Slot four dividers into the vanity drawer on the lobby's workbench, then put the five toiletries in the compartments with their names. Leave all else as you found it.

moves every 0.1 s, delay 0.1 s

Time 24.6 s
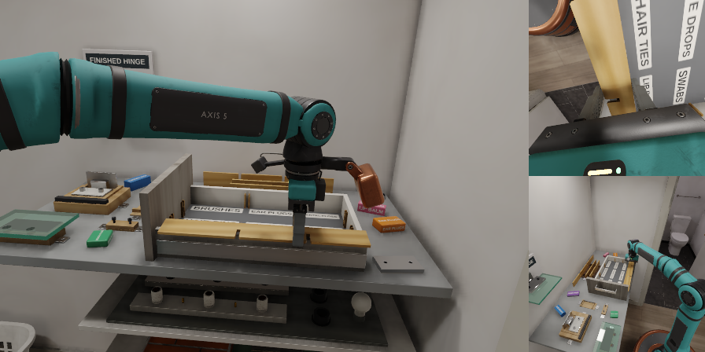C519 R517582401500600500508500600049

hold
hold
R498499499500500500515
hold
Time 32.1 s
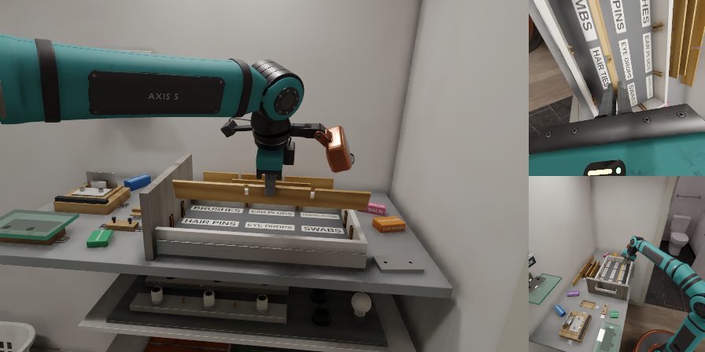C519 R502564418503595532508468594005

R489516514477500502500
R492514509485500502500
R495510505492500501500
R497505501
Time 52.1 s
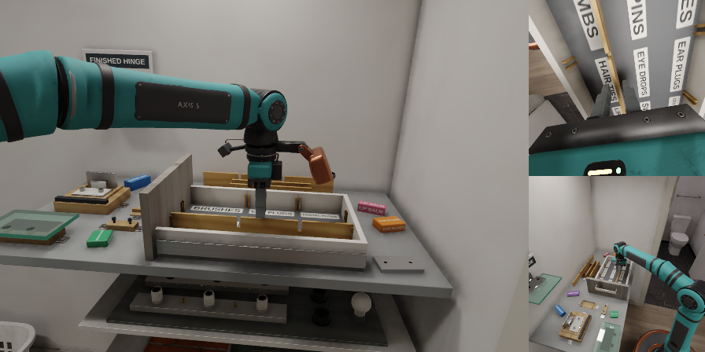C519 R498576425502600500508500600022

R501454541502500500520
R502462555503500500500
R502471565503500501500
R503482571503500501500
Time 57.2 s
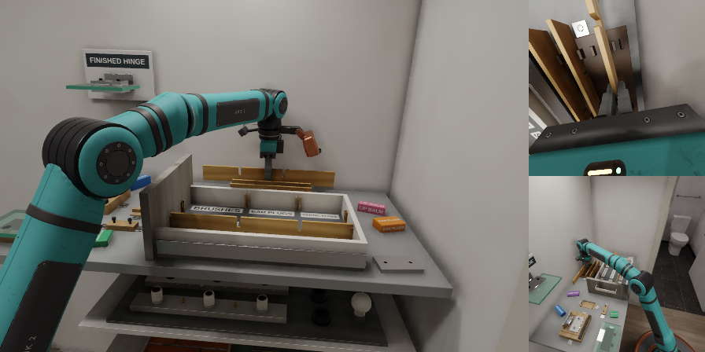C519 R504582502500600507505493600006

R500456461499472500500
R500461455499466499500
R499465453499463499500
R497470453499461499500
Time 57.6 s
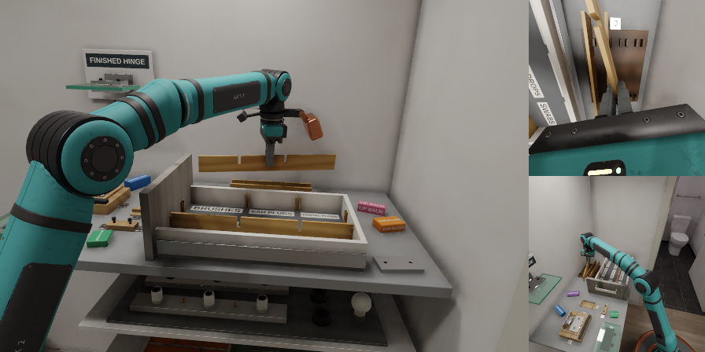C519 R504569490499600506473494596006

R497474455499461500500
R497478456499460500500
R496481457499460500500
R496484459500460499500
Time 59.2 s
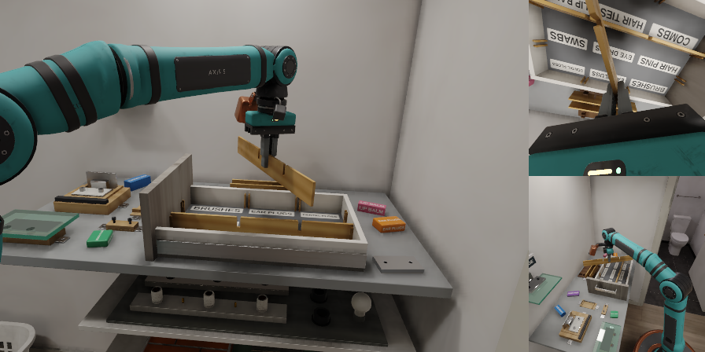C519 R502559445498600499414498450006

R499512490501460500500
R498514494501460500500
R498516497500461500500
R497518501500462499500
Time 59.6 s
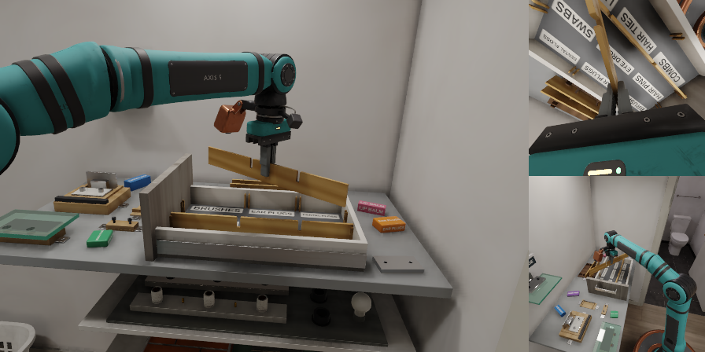C519 R501563443498600500440499420006

R496520504501464499500
R496520505501470500500
R496519504501476500500
R497516503500485500500
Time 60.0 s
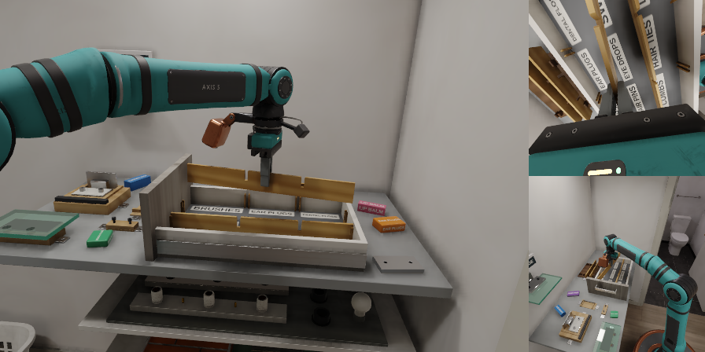C519 R501570444499600500478500403006

R498511501500492500500
R498506500
hold
hold
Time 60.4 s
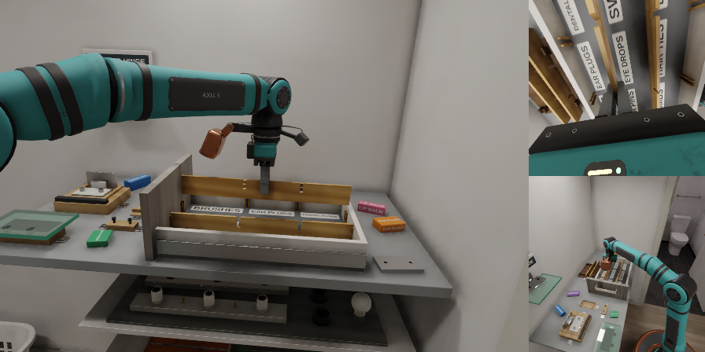C519 R500575445499600500491500400006

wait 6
R499498499500499500500
R498498500
R498500500
R498502500
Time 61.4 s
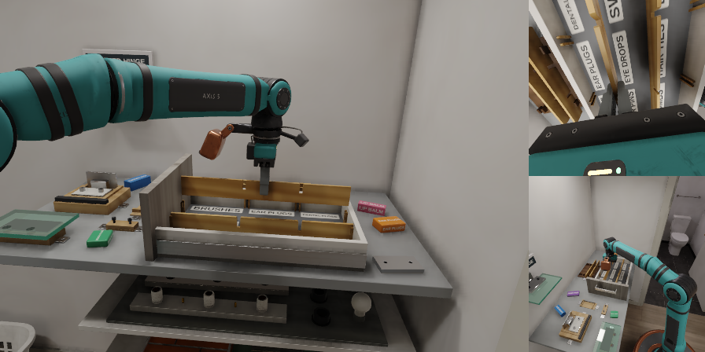C519 R500575445499600500492499400006

R498505499
R498506499
R499506499
R499506499
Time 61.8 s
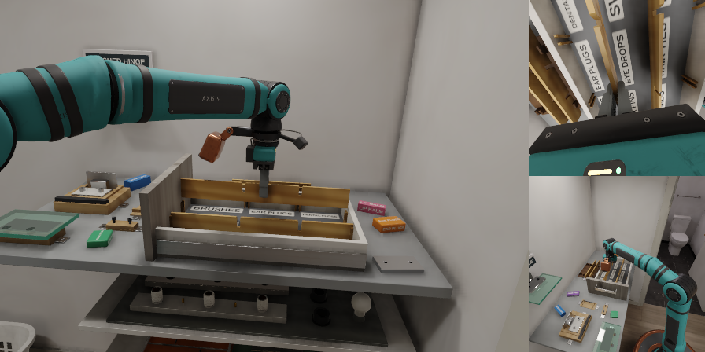C519 R500578445499600500492499400006

R499506499
R499506499
R499505499
R499505499
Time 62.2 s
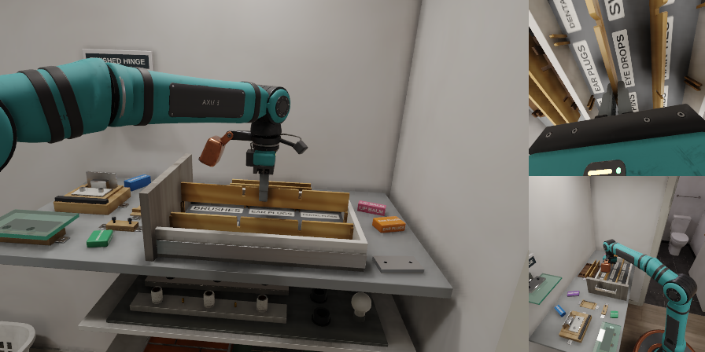C519 R500580445499600500492499400006

R499506499
R499506499
R499506499
R499506499
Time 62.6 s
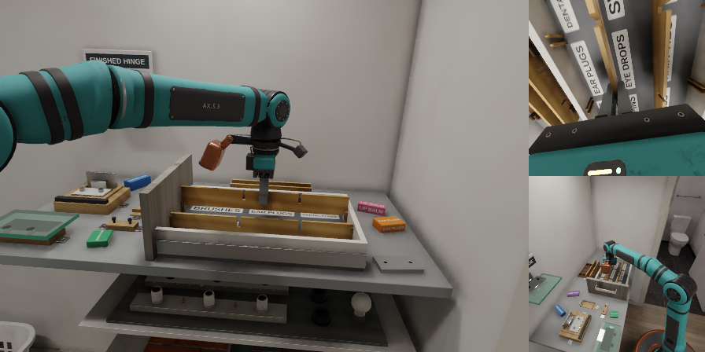C519 R500582445499600500492499400006

R499506499
R499506499
R499506500
R499505500
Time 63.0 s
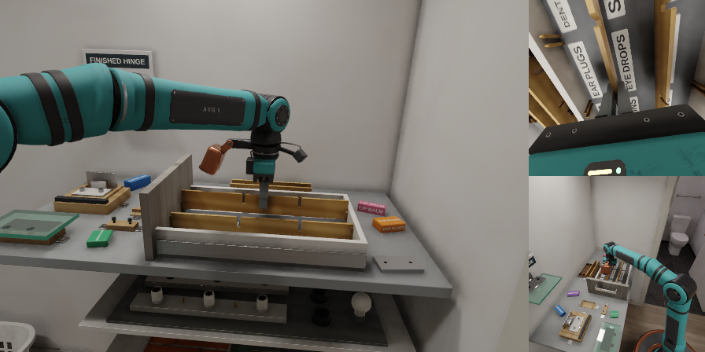C519 R500585445499600500492499400006

R499505499
R498506499
R499506499
R499506499
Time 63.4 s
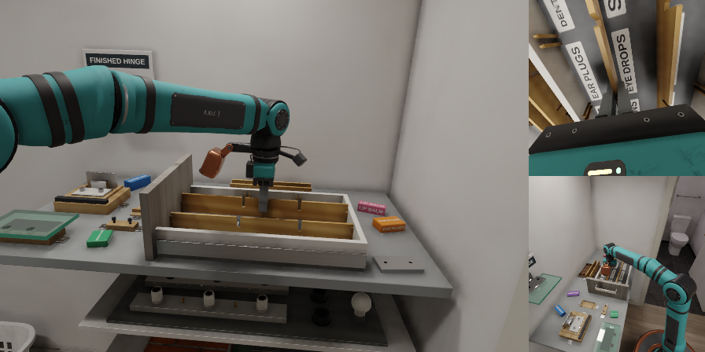C519 R500588445499600500492499400006

R499506499
R499506499
R499505499
hold
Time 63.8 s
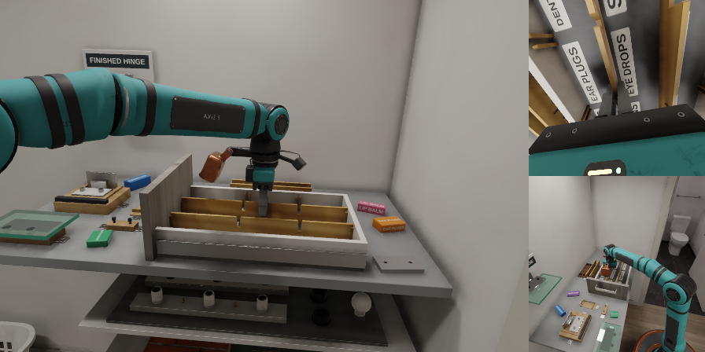C519 R500590445499600500492499400006

hold
hold
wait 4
R499500500500499500517
hold
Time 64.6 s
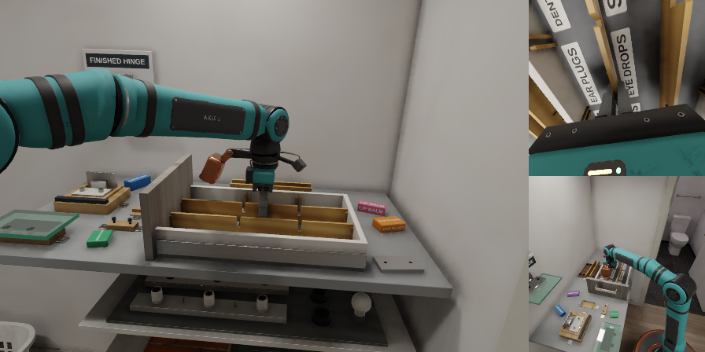C519 R500590445499600499492499400006

hold
hold
hold
hold
hold
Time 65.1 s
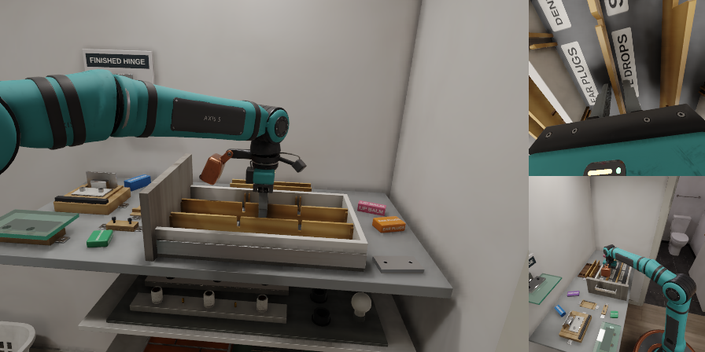C519 R500591445499600499493499400023

R499498499
R499497499
R499494499
R499489499
R499479499500501500500
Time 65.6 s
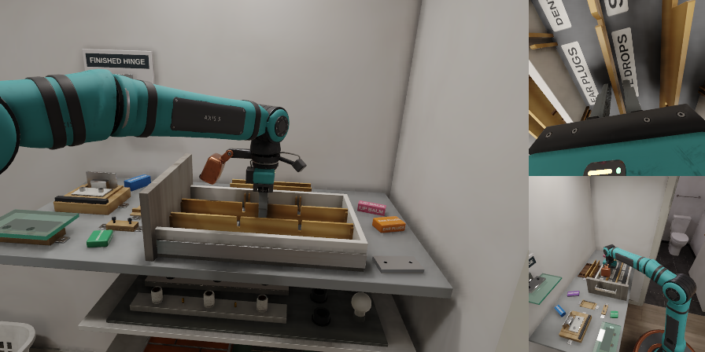C519 R500590445499600499493499400023

R498470499500502500500
R498462500501506501500
R497459501501511502500
R496462503501520503500
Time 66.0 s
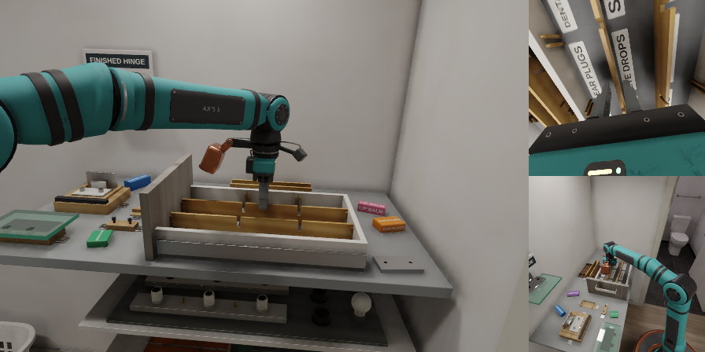C519 R500582445499600500490500400023

R495467505501527505500
R494475507502533506500
R494480508503537506500
R494486510504538506500
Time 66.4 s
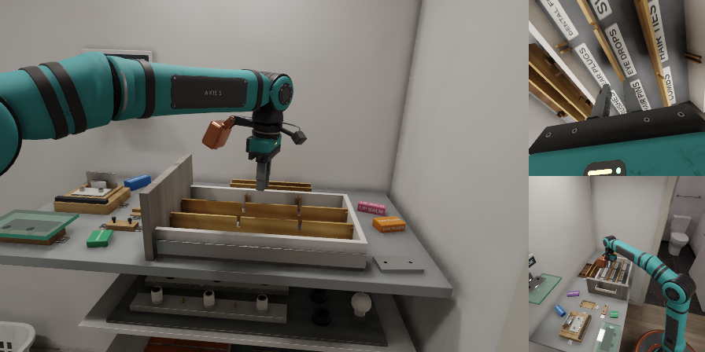C519 R499571447494600503460500409023

R494489511504539506500
R494492513505539505500
R494494515506539505500
R494495516507539504500
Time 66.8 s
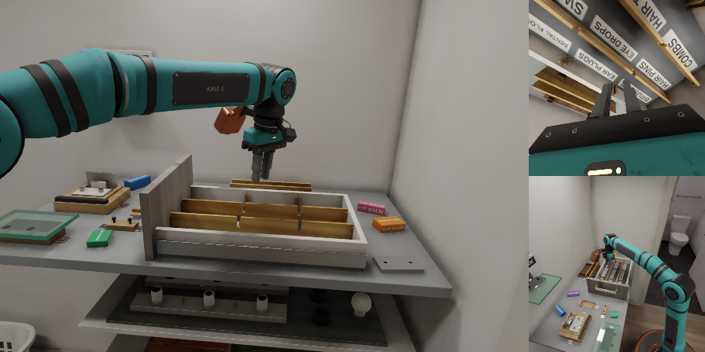C519 R497568450490599509428499431023

R494495517507539503500
R495495518507540502500
R495495519507540502500
R495496520508540501500
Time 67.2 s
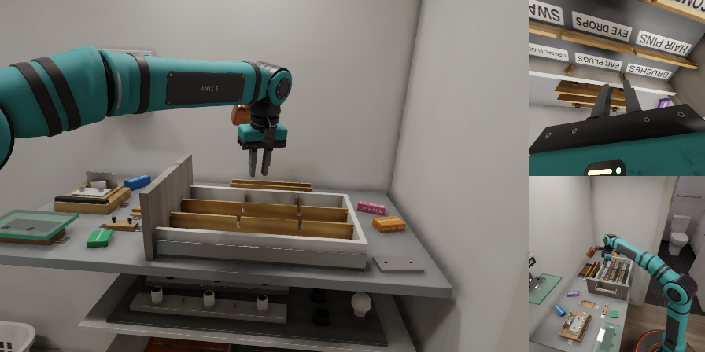C519 R496566457494597522403500475023

R496495520508539500500
R496494520508539499500
R496494520508539498500
R496495520507539497500
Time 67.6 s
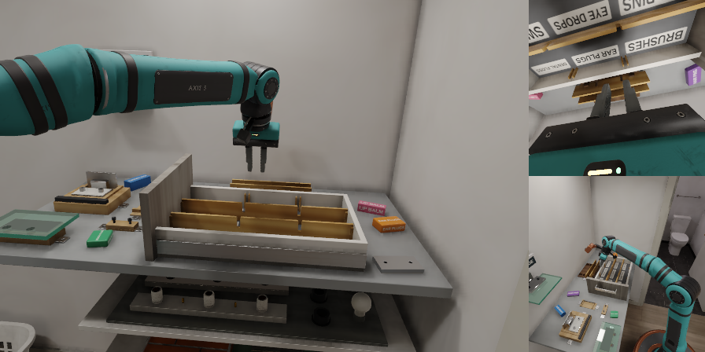C519 R495565463504596529401499514023

R496495520507539496500
R496496519507540496500
R496497519507540495500
R496500518506540494500
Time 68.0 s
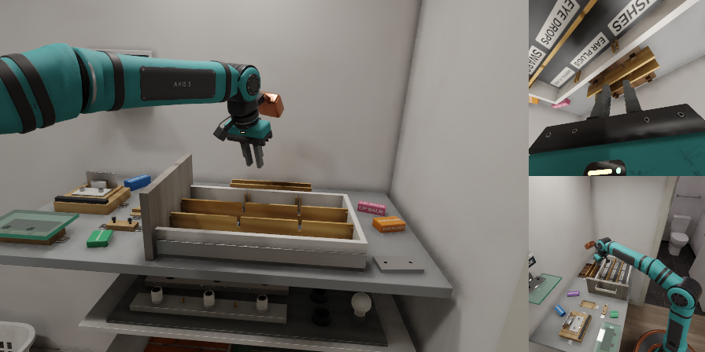C519 R494564470523592531420500560023

R496503518505539494500
R496508517504539493500
R497512516503539493500
R497518514503539492500
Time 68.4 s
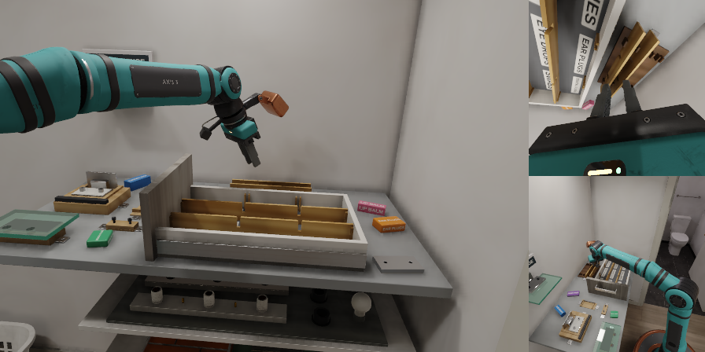C519 R493566476541589521454500589023

R497523512502538493500
R497527510501534493500
R497527508501528494500
R497523505500520496500
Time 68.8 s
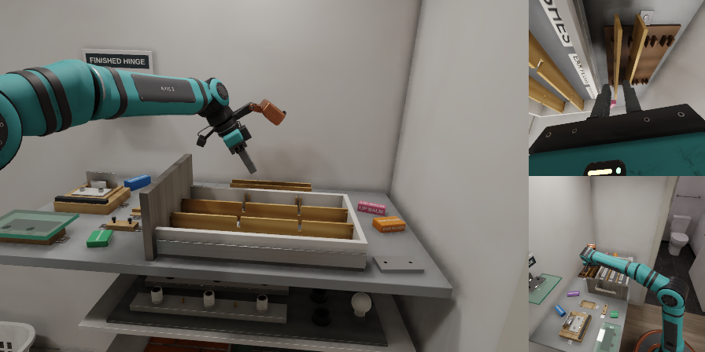C519 R492574481553585503494500600023

R498516502500512498500
R498508500500506499500
hold
hold
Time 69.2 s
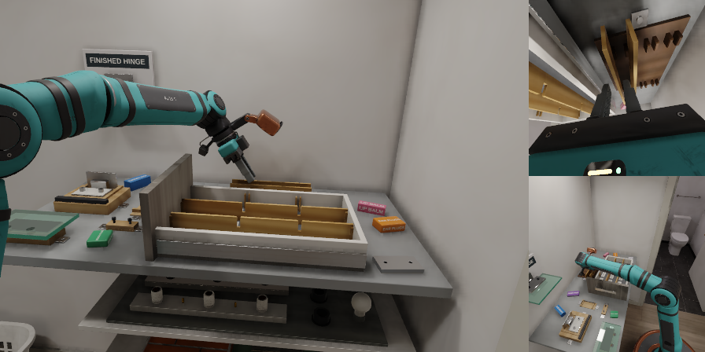C519 R492580482555583496508500600023

hold
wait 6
R502500499
R506501499
R513505498
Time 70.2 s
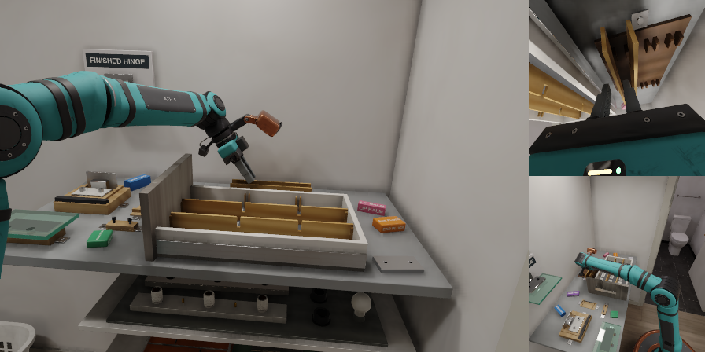C519 R492580482555583496508500600023

R520509498
R525514497
R528518497
R527520497
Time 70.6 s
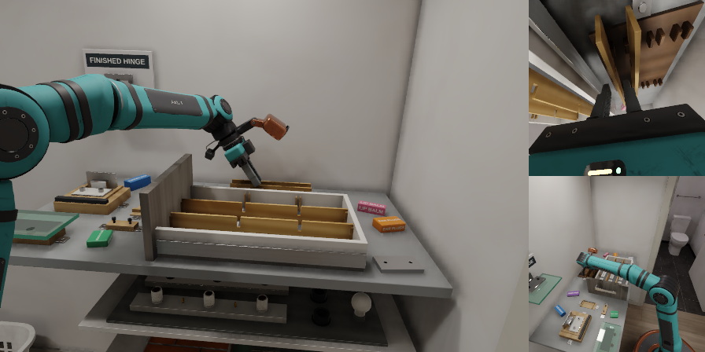C519 R498583481555583496508500600023

R524519497
R518514498
R512510498
R506505499
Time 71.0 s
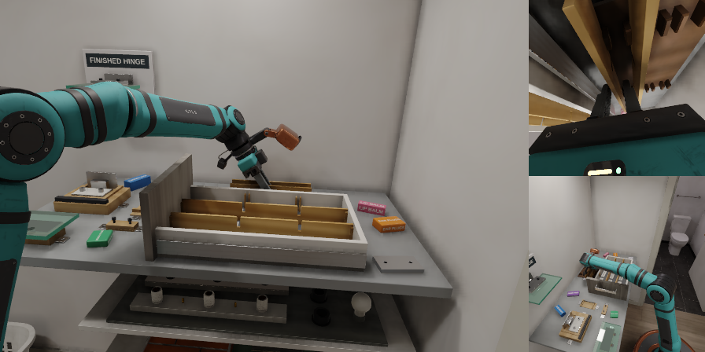C519 R506589481555584496508500600023

hold
hold
R499498499500500500478
hold
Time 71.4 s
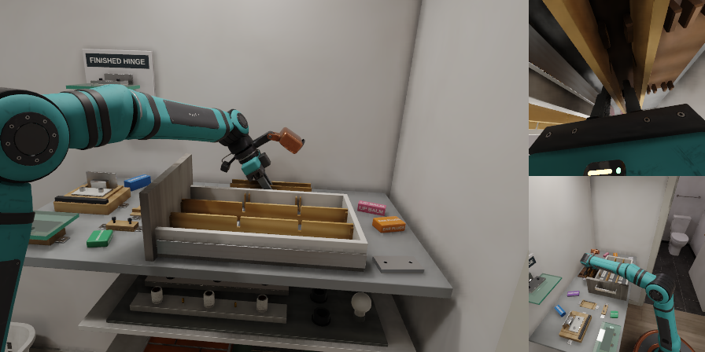C519 R508591481555583496508500600023

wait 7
R499498499
hold
hold
R499494499
R499490499
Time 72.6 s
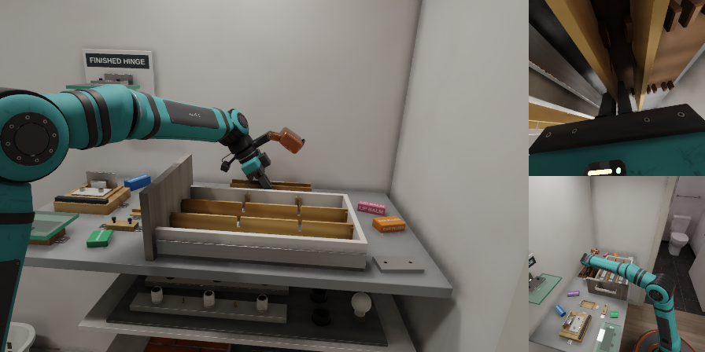C519 R508591481555584496508500600005

R499482499
R499474498500499500500
R501464495500496500500
R502457490500491500500
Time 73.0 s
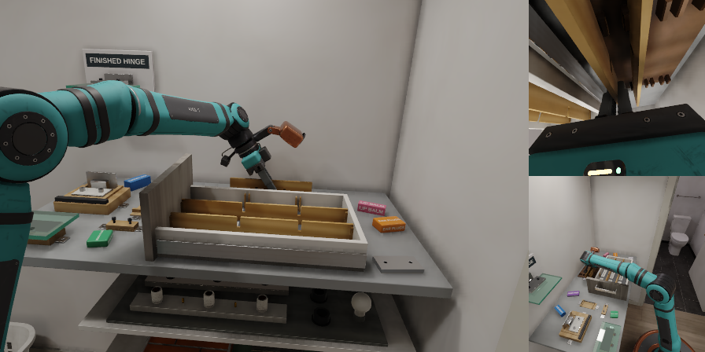C519 R508585480555584496508500600005

R505452483500484500500
R507450476500477499500
R509453470501470499500
R510458466501466499500
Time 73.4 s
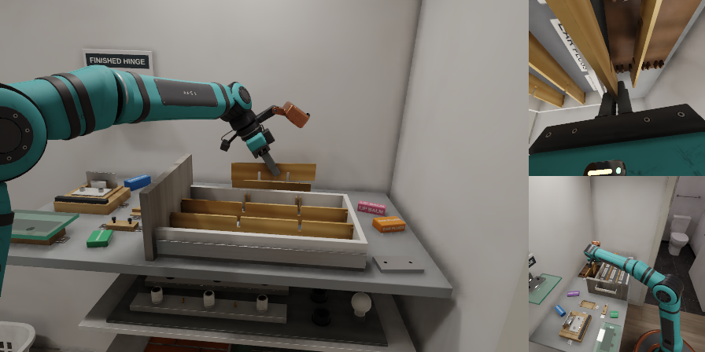C519 R510571475555584506489501599005

R509465463501464500500
R508472462501464500500
R507480461501464500500
R507486461501463499500
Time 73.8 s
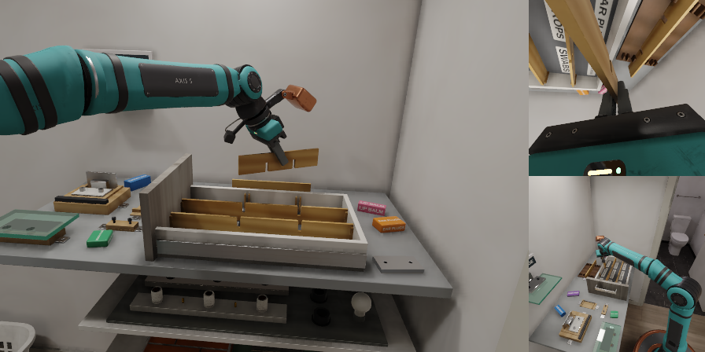C519 R513559462546584530446500584005

R507494460500463499500
R506500460500463499500
R507508461500463500500
R509515462500463500500
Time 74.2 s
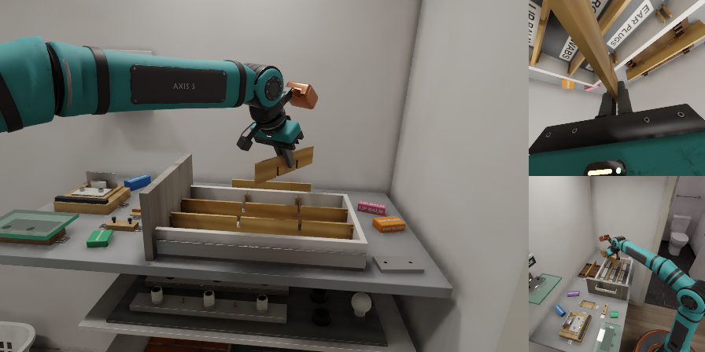C519 R516559451533583544420500559005

R511522464500464500500
R512528467500467500500
R511530474500472500500
R509528480500479500500
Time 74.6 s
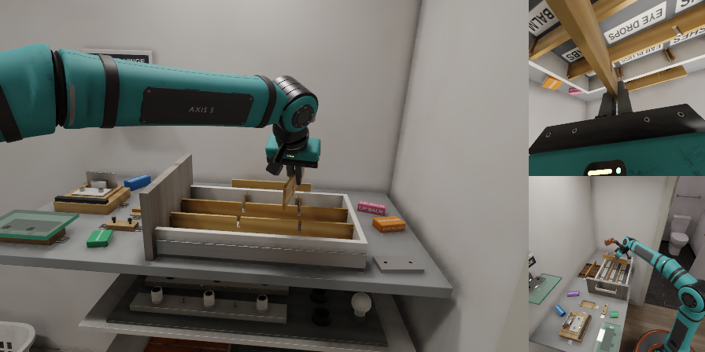C519 R519567439513583554403500524005

R505522488500487500500
R502515493500493500500
R500507497
hold
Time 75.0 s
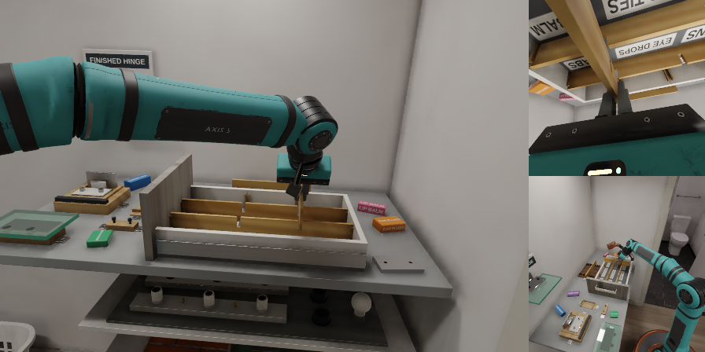C519 R522574435505583555400500508005

hold
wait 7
R499499499
R498500498
R498502498
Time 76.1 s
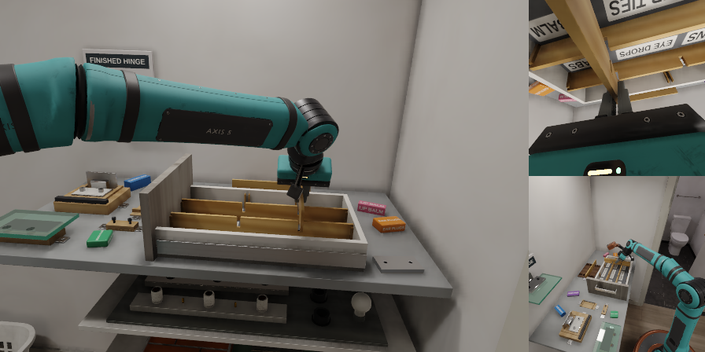C519 R522575435505583555400500508005

R498504498
R499505499
R499506499
R499506499
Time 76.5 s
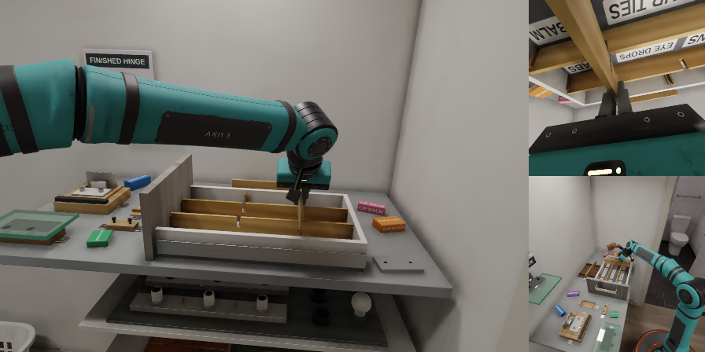C519 R521577435505583555400500508005

R499506499
R499505499
R499506499
R499506499
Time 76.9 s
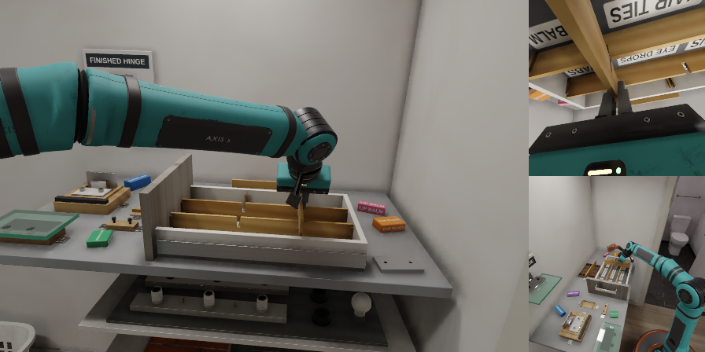C519 R522579435505583555400500508005

R499506499
R499506499
R499506499
R499506500
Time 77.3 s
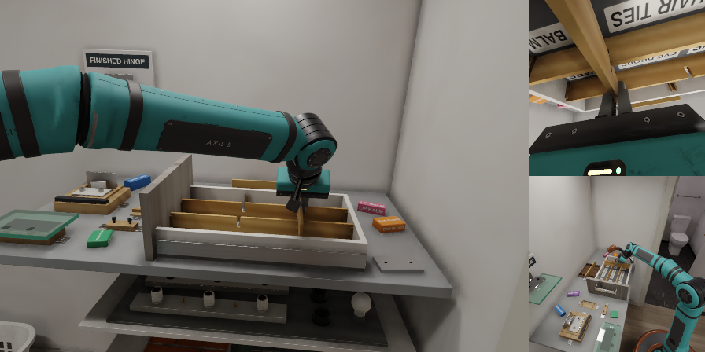C519 R521582435505583555400500508005

R499505500
R499505499
R499506499
R499506499
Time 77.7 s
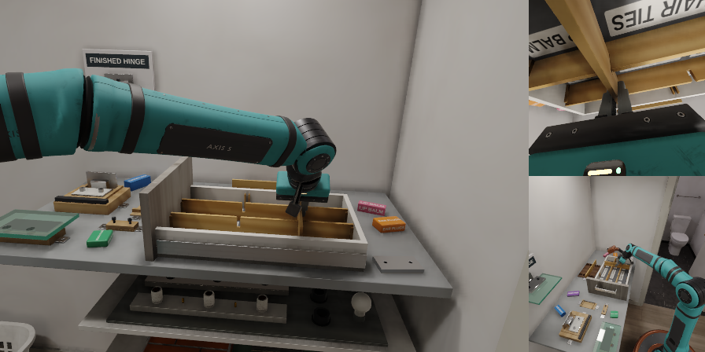C519 R522584435505583555400500508005

R499506499
R498506499
R499506499
R499506499
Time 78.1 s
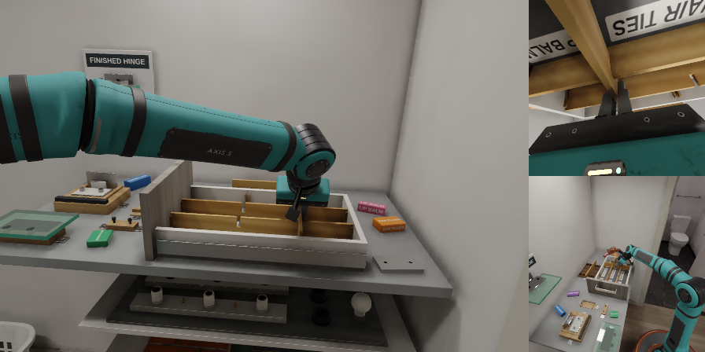C519 R522586435505583555400500508005

R499506499
R499506499
R499506499
R499505499
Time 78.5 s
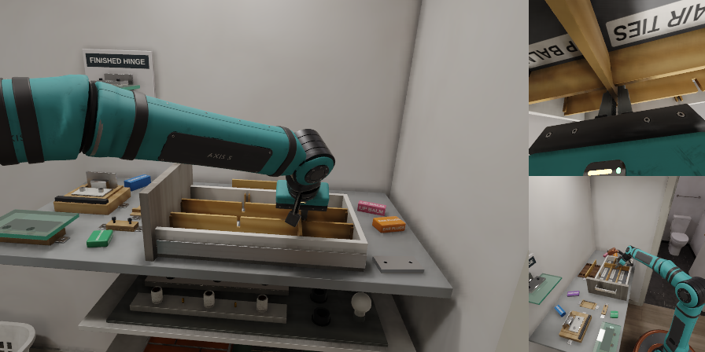C519 R522589435505583555400500508005

hold
hold
hold
hold
R499499500500500500517
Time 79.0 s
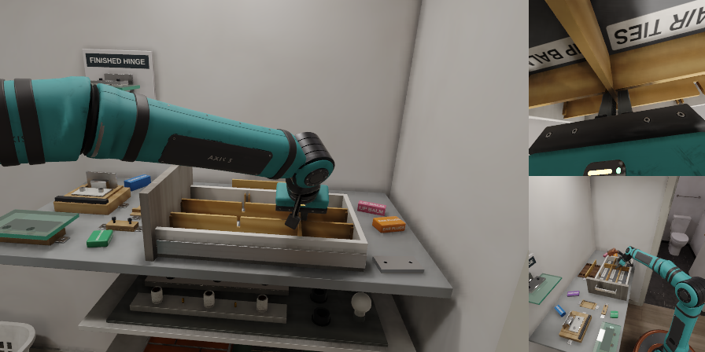C519 R522590435505583555400500508005

hold
hold
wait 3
R499495499
R499489499
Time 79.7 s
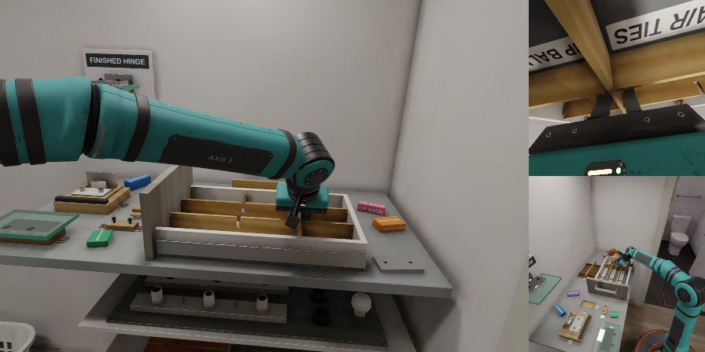C519 R522590435504583555400500508022

R499480499
R499471499
R499462501500502500500
R498456504500505500500
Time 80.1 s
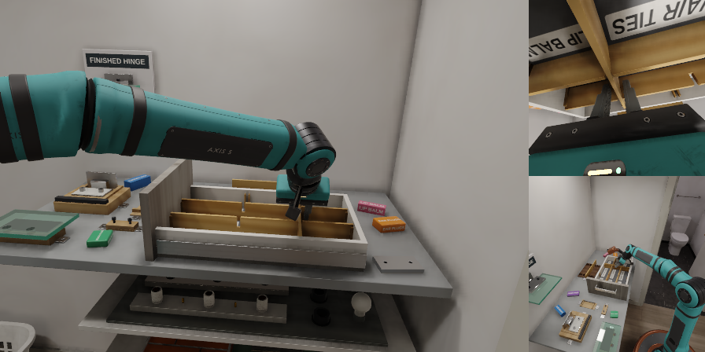C519 R522584435505584555400500508022

R497454510500511500500
R495455517500518500500
R492460526501526500500
R489466532501531499500
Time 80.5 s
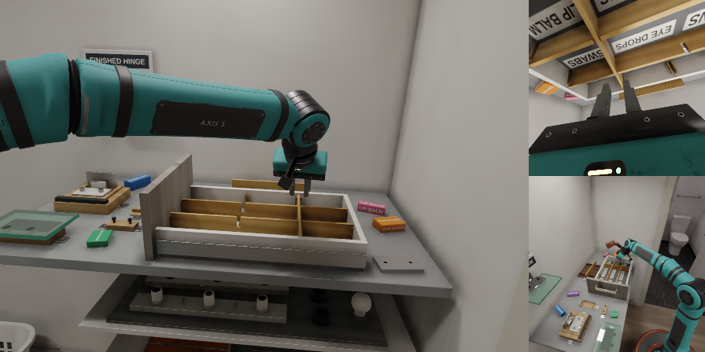C519 R521568440514584553403499526022

R484474538501535499500
R481480542501536499500
R477488546501537499500
R474495549501537499500
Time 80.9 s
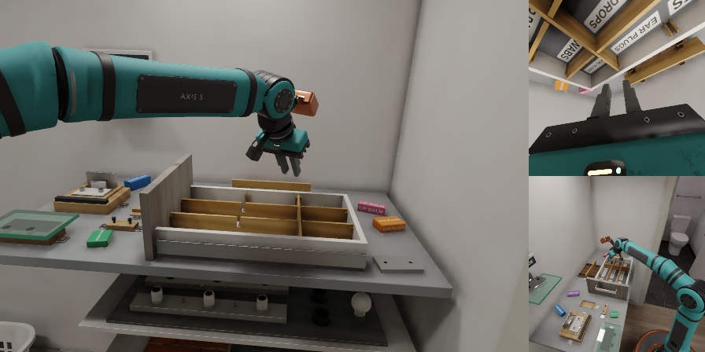C519 R516562451531584545418500557022

R471502552501537499500
R469507553501537499500
R468513553500538499500
R468518553500538499500
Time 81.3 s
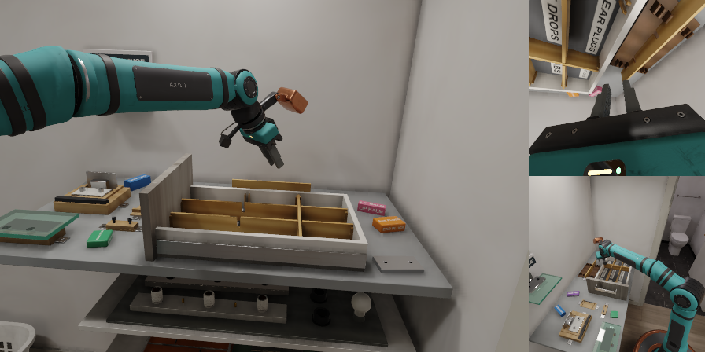C519 R507563469547583529448500586022

R468524549500537499500
R469529544501535499500
R473530535501531499500
R478528526500526499500
